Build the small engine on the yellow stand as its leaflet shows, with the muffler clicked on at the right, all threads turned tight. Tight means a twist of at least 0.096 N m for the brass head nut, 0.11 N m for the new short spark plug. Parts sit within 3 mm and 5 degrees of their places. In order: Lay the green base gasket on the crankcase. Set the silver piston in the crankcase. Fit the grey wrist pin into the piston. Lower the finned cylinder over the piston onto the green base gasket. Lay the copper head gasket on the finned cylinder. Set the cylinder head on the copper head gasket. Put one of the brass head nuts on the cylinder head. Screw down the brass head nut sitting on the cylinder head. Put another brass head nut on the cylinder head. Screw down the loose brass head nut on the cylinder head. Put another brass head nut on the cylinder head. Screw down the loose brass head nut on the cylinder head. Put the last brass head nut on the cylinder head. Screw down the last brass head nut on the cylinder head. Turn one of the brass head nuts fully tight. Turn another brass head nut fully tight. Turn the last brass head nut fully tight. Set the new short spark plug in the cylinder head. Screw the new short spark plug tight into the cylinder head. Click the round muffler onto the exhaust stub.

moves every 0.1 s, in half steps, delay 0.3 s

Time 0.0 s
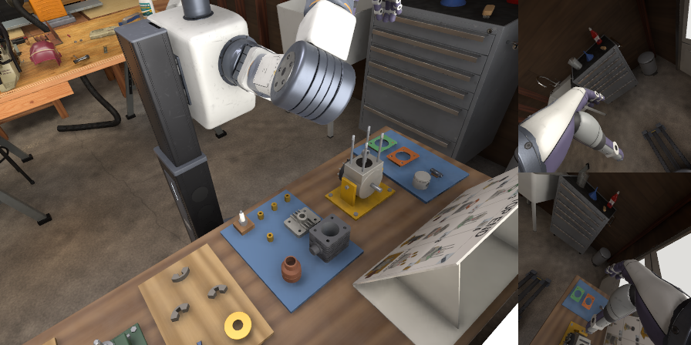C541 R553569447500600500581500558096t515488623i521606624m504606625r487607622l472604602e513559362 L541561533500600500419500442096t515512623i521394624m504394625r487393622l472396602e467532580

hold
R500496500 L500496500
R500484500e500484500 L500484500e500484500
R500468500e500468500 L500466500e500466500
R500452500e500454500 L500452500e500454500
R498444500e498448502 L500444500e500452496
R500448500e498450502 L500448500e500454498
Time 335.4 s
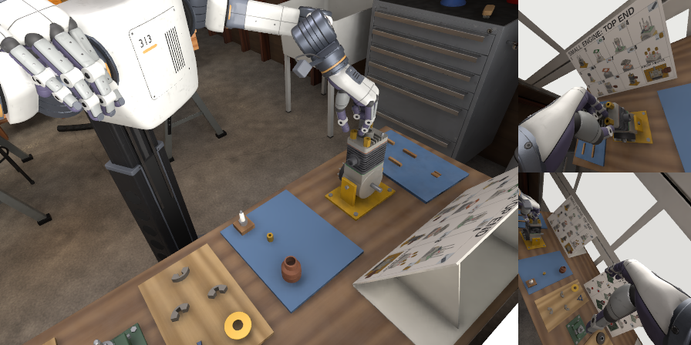C541 R440543342500600500591500458096t515488623i521606624m504606625r487607622l472604602e346533334 L542612406500600500413500550010t515471625i515436626m506456573r490460566l478460559e530585498

L500504500i501507500
L502506500500502500500t500494499i500504499
Li501506498
L500502500500504500500t501491497i502511497m500500498r500500498l500500498
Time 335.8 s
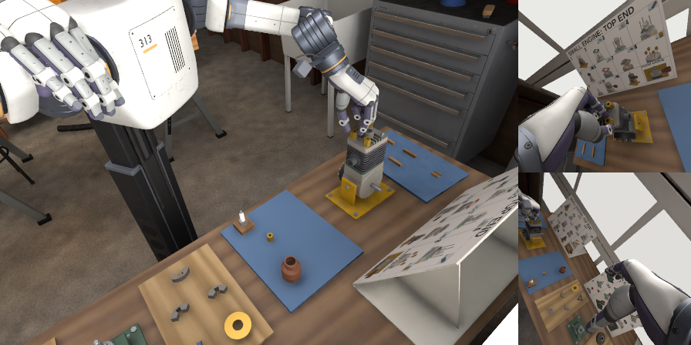C541 R440543341500600500591500458096t515488623i521606624m504606625r487607622l472604602e346533334 L542612406500600501413499550003t515466625i516440627m506456574r490460566l479461560e530585498

L500502500500508500500t501486495i502516495m500500497r500500497
L500502500500536500500t502485495i503517494m500500497r500500497l501500497
L500502500500576500500t501485495m500500497r500500497e499488552
L500502502500602502500m500500497r500500497l501499497
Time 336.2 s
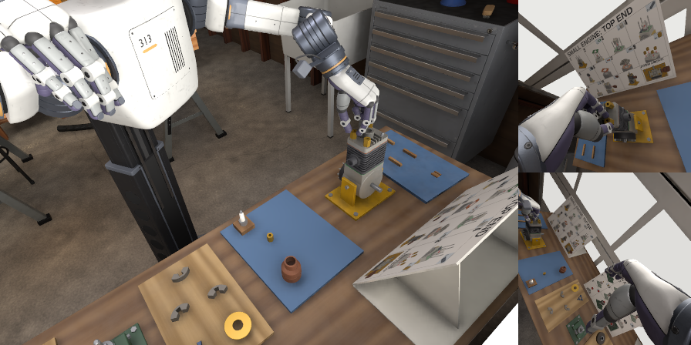C541 R440543341500600500591500458096t515488623i521606624m504606625r487607622l472604602e346533334 L542612406500600501416500555001t515465624i516441626m507456572r490460564l479461558e530585499

L500502502500608502500t502485495m500500497r500500497e499480542
L502502500500608502500
L502502500498606502500m500500497r500499497l500500498
L502502500498606502500
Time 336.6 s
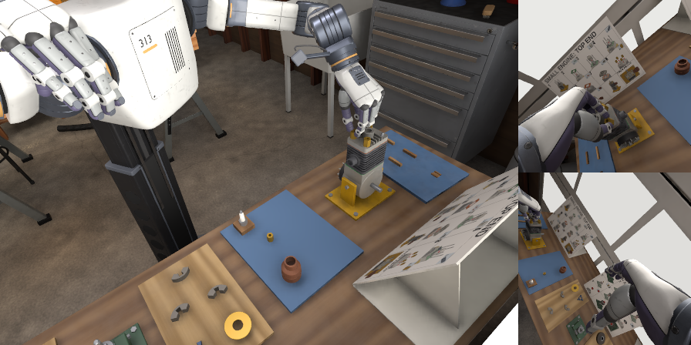C541 R440543342500600500591500458096t515488623i521606624m504606625r487607622l472604602e346533334 L542612406500600502470498596001t515465624i516441626m507456568r490460560l479460555e530583508

L500502500498610502500
L500502498498616502500m500500497r499499498l500499498
L500502498500616502500
L500502498500604500500e504470408
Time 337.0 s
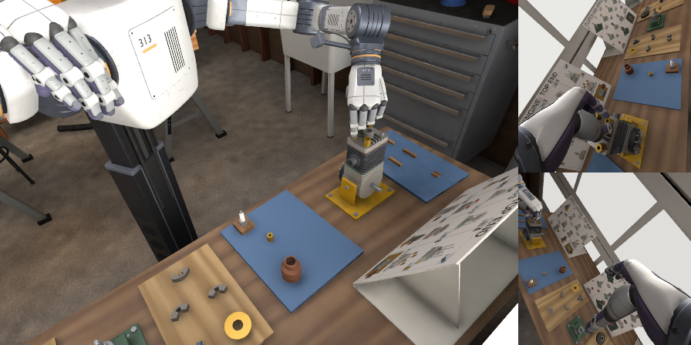C541 R440543342500600500591500458096t515488623i521606624m504606625r487607622l472604602e346533334 L542612406500600501536499593001t515465624i516441626m507456566r490459558l479460553e531582502

L500500498500564500500m500499499r500498499l500499499
hold
hold
L500500500500496500500t500486495i501513495
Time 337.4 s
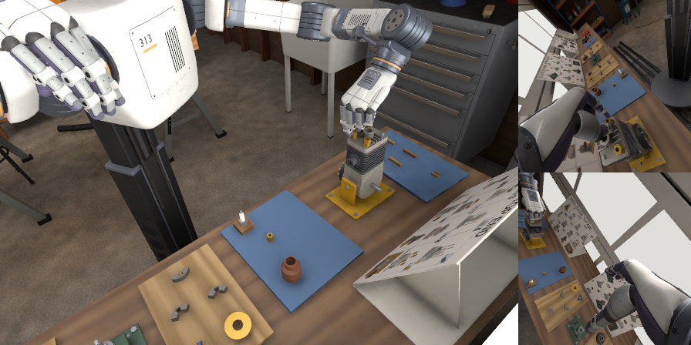C541 R440543341500600500591500458096t515488623i521606624m504606625r487607622l472604602e346533334 L542612406500600500586500551002t516466625i517442626m507455563r490458556l478459551e532578486

L500498498500484500500t500494498i500506498
L500496498500448498500t500501500i501500500
L500492498502410498500t501502500i501497500
L502492502500390500500t500504500i500495500e497502598
